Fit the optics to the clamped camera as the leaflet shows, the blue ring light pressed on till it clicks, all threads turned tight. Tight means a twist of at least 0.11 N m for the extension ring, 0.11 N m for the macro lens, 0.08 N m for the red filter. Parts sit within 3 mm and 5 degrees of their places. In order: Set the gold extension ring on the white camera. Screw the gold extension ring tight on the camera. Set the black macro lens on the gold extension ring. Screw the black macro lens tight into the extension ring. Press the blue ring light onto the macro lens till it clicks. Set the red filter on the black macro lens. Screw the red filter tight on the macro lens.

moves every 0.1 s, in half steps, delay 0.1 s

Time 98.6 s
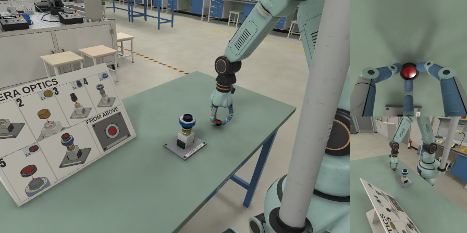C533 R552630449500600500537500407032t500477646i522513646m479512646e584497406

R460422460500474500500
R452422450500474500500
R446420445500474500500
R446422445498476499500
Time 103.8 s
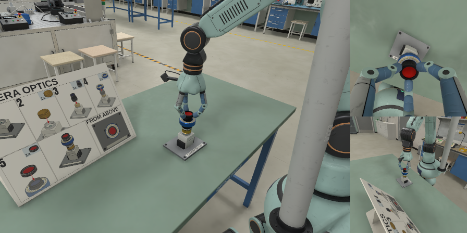C533 R516602415500600500585500552032t500477646i522512646m479512646e584491389

R500498500500610500500
R502498501499600502500
R502498501500562500500
R502498501500522500500
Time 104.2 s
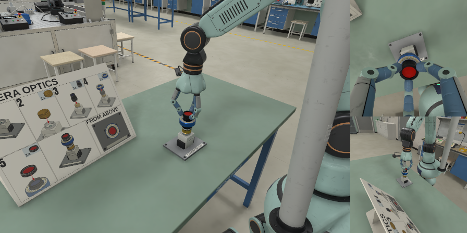C533 R516602415500600500599500487032t500477646i522512646m479512646e584491389

hold
R502496501500500500500
Ri486494494m513492494
R500498500t500508497i489496496m510494496
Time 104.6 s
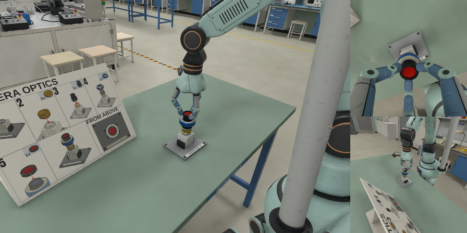C533 R516602415500600500599500485032t500477646i522512646m479512646e584491389

R500500500500496500500t500503499i496498499m504498499
R502500501500494500500t500499500i501500500m499501500
R503500499500484500500t500497500i503501500m498502500
R501502498500470500500t500495500i505502500m496503500
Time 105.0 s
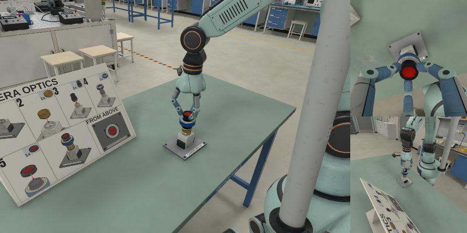C533 R517602415500600500600500491036t500474647i523513647m477512647e584491389

R500502500500446500500
R500500500500424500500i502501500
R500500500500406500500t500498500
R500500500500394500500
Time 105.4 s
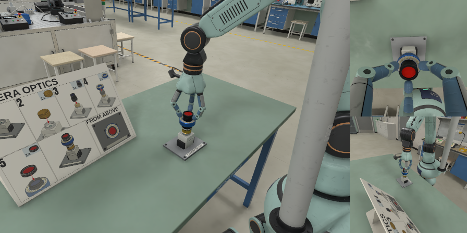C533 R517602415500600500590500544044t500470647i526515647m474515647e584491389

R500500500502392501500
R500500500502390501500
R500500500500390500500
R500502500500390500500
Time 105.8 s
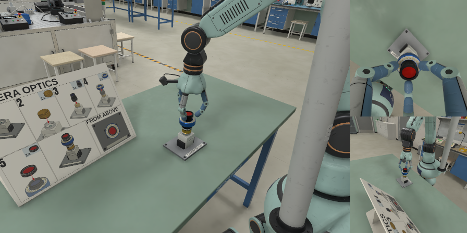C533 R517602415500600500530500595045t500470647i526515647m474515647e584491389

R500502500500388500500
R500500500502390501500
R500500500502390501500
R500500500501390498500
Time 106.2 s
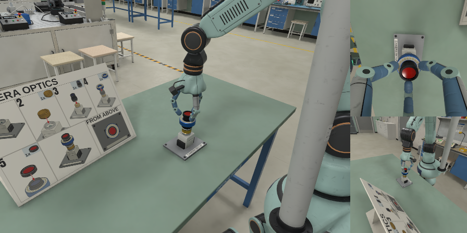C533 R517602415499600500449499586045t500470647i526515647m474515647e584491389

R499500502501388498500
R499500502500388500500
R500500500500390500500
R501500498500390500500
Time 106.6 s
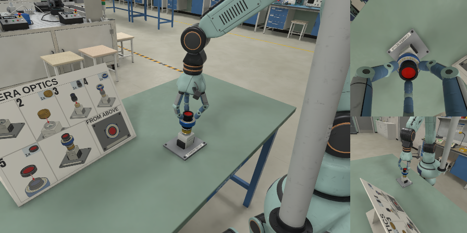C533 R517602415500600500402500520045t500470647i526515647m474515647e584491389

R500502500500388500500
R500502500502390501500
R500500500502392501500
R500498500500390500500
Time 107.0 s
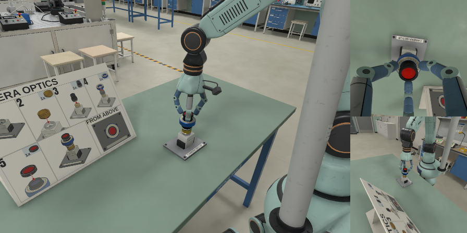C533 R517603415500600500419500441045t500470647i526515647m474515647e584491389

R500500500501390498500
R500502500503392499500
R500500500502392501500
R500500500500388500500
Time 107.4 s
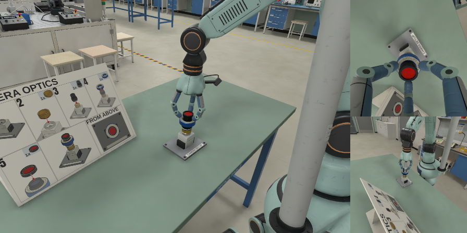C533 R517603415500600500489500401045t500470647i526515647m474515647e584491389

R500500500500390500500
R500500500500390500500
R500500500502388501500
R500500500502396501500
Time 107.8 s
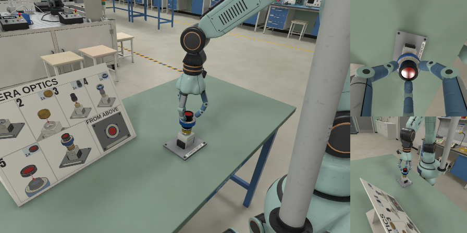C533 R517603415500600500566500425045t500470647i526515647m474515647e584491389

R500500500500436500500
R500500500500478500500
hold
hold
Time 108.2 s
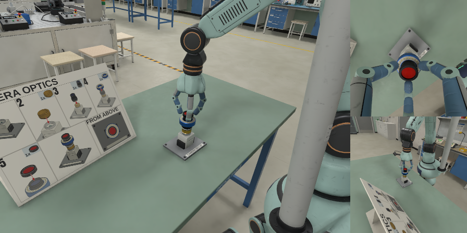C533 R517603415500600500585500447045t500470647i526515647m474515647e584491389

R500500500500504500500t500505500i496498500m505497500
R500500500500506500500
R500500500500516500500t500505500i496498500m505497500
R500500500500530500500t500505500i496498500m505497500
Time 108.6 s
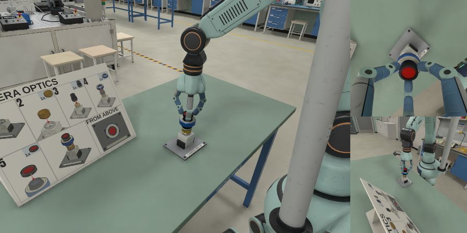C533 R517603415500600500581500442036t500474647i523513647m478512647e584491389

R500500500500554500500t500501500i496497500m503499500
R502500501500576500500t500503499i496498499m505497498
R502502501498592499500t500508497i491495496m510494495
R500502500498604499500t500512495i486493493m515491492
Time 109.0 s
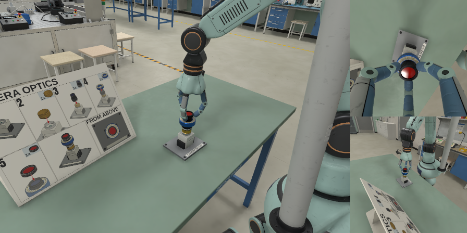C533 R517603415500600500541500409034t500475647i522512647m479512647e584491389

R500500500500610500500t500512495
R502500501500610500500
R502500501498612499500i488492494
R500500500498612499500
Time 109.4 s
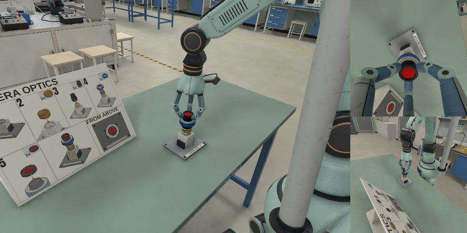C533 R517603415500600500460500409032t500476646i521513646m479512647e584491389

R501500498500608500500
R503500499500608500500
R503500499500612500500
R501500498498612499500
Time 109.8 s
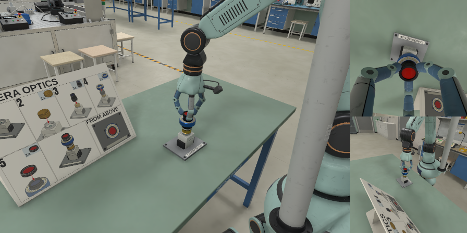C533 R517603415500600500405500468032t500476646i521513646m480512647e584491389

R501500498497610501500
R501500498499610502500
R501500498500610500500
R501500498498610499500
